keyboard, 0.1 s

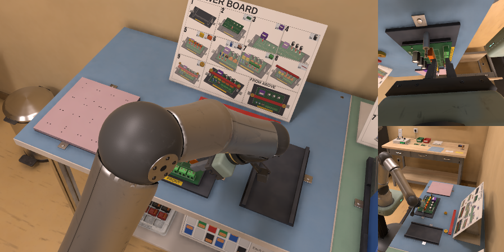R 63 701 480, -60 76 24, -38 0 -93, 21. Base. Camera 760, 4 76 65, 100 -6 0

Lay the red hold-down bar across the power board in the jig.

> d9 r3 w16 k1 l3 z11
